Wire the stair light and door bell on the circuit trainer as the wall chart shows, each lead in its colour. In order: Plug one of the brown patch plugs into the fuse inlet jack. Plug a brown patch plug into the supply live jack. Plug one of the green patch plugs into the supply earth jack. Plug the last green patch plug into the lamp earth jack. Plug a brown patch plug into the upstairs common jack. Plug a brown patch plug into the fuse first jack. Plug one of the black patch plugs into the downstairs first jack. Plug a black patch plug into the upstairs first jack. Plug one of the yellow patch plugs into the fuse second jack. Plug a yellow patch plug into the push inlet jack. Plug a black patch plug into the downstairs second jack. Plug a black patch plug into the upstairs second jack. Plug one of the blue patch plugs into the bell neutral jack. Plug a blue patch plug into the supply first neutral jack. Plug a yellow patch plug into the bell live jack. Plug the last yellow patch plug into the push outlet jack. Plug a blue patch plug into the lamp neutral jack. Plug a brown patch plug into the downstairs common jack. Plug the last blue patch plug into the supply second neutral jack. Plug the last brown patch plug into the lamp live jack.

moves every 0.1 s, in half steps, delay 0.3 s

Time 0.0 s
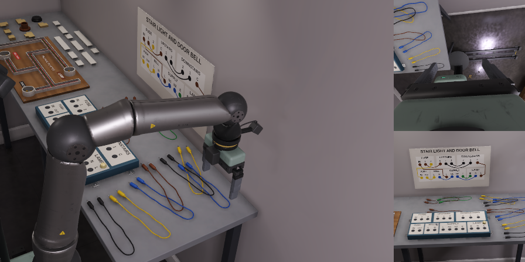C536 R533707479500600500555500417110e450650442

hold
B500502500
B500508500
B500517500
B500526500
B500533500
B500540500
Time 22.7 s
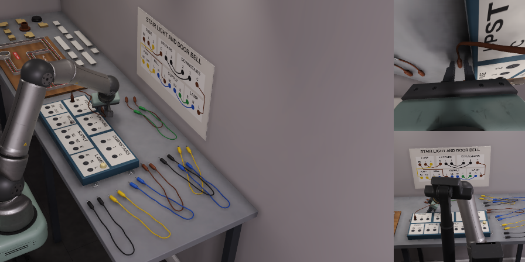C536 R423789674477583551409500460012e390696580

hold
hold
R500486500496498498500
R499470497491494496500
R497448497482486490500
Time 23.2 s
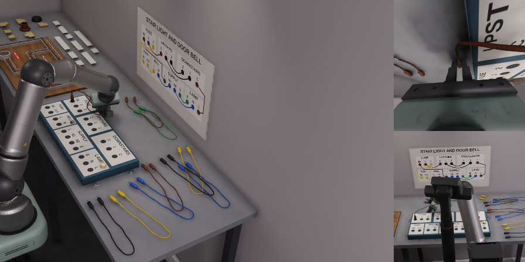C536 R423789674477583551409500460012e390696580

R496432494471478486500
R492418488465472479500
R490414478463470476500
R483414467461472473500
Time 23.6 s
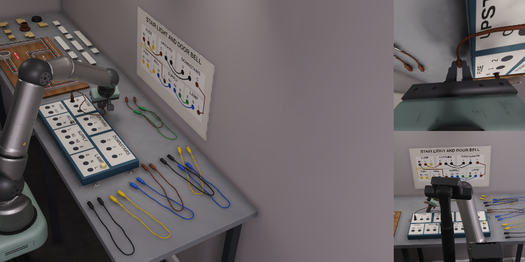C536 R422778673479590537413500450012e387695581

R478422458465472470500
R470434446467470469500
R466448436467470469500
R463466432471472471500
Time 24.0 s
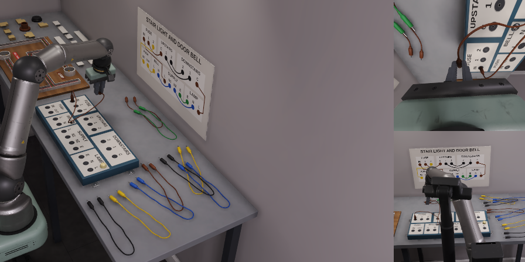C536 R419760666494599508426501432012e381695582

R463482432476474470500
R465492433479476472500
R466500436481478473500
R467504439483478473500
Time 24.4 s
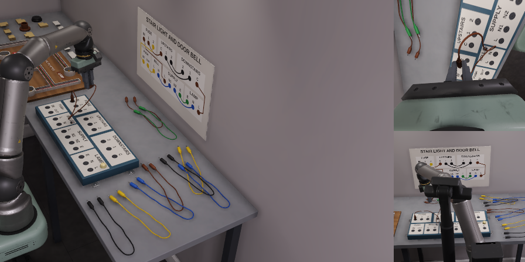C536 R412752654514598490440500420012e372690573

R468506441484480471500
R470512442486480472500
R471518445487480473500
R472526447488480471500
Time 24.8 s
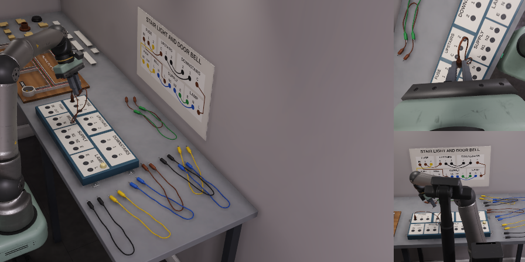C536 R404752638541589481457500410012e367686561

R474534452490480472500
R478544460491480470500
R483550467493480471500
R490554478494482474500
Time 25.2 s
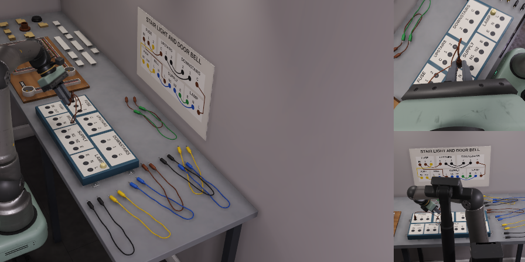C536 R398758626562576482471500404012e365685551

R494552484495484476500
R496544494497488481500
R499530497498492488500
R500516500
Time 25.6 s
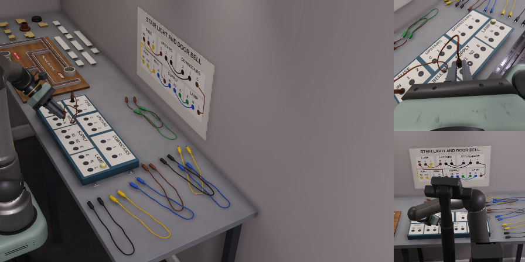C536 R396768621577562487484500401012e363685553

hold
R500500500500500500500
hold
hold
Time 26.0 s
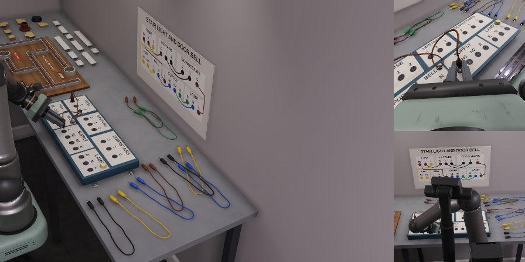C536 R395773621582556491489500401012e363685556

R500506500
R498512499
R498514499
R500516500
R500518500
R500518500
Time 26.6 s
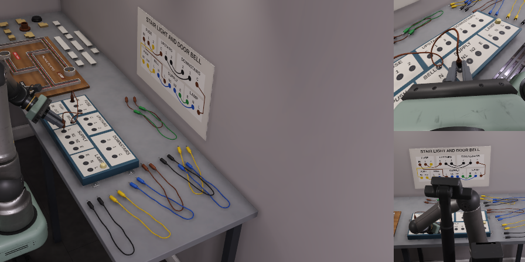C536 R395776620582556491489500401012e362686557

R500524500
R501526498
R501522498
hold
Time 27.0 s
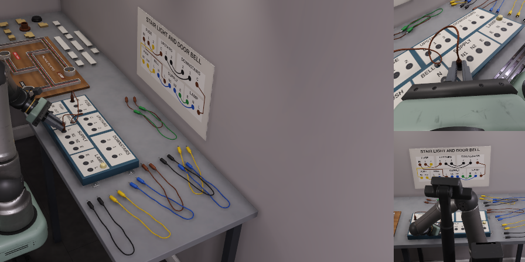C536 R395778621583556491489500401012e362686560

R501510498
R501502498
hold
hold
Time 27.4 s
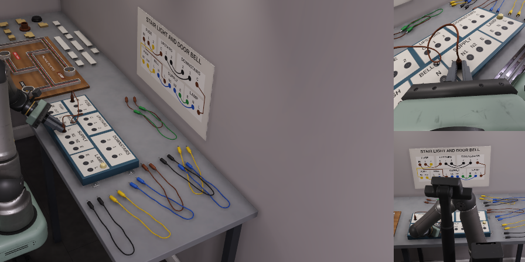C536 R395780621583554491489500401012e362686561

R500500500500500500500
hold
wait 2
R500500500500500500514
hold
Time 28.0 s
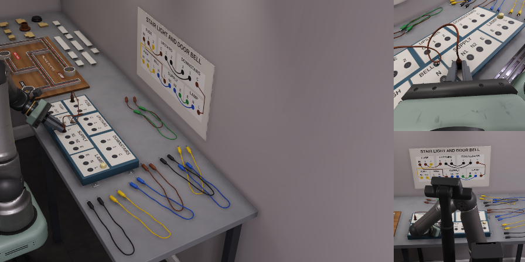C536 R395779621583555491489500401012e362686560

hold
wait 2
R489494500499500502500
R478484501
R475468507501504509500
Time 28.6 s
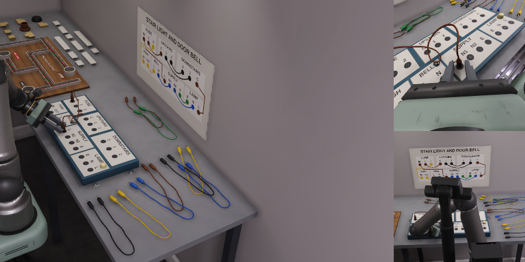C536 R395779621583555491489500401026e362686560

R483452515503508519500
R506448516504510526500
R531454519504512532500
R547464522507514535500
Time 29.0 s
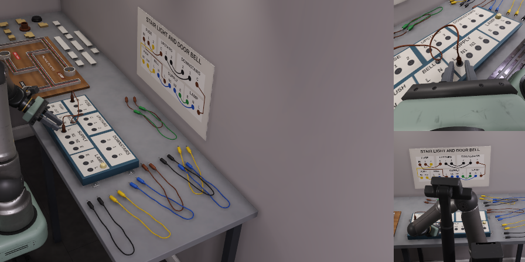C536 R391773622578562489486500401026e363685556

R553472522508514534500
R557478524508514534500
R558482527509514534500
R557486528512512533500
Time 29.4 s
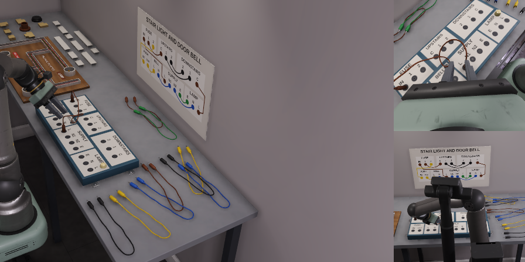C536 R398765626561578486478500402026e366685551

R556490528512512533500
R557492530512514533500
R557494530512514533500
R557496530515514532500
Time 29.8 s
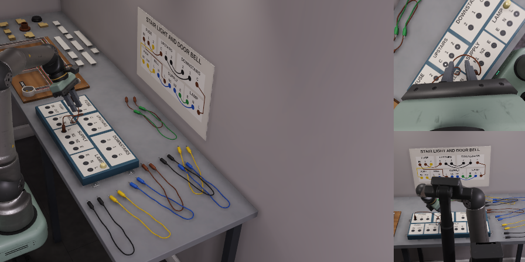C536 R412761633534593488467500406026e369685555

R559496531515514530500
R558496533515514530500
R556498532517512531500
R558500533517512531500
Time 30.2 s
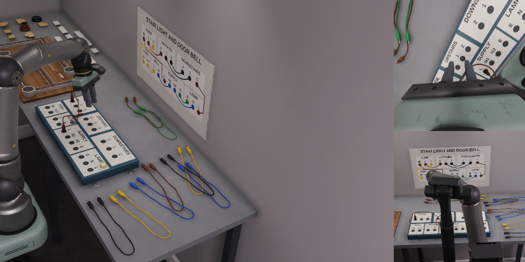C536 R423759639512599494458500409026e375688565

R558502533517514531500
R557504535519514532500
R560502534522514531500
R561506536522514531500
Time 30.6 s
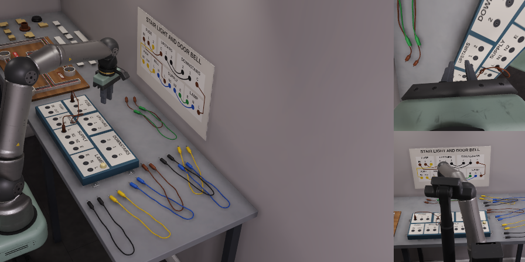C536 R436759646488599507449500414026e386693575

R559510536524516532500
R561518536524516530500
R560522534525516528500
R556532532527516529500
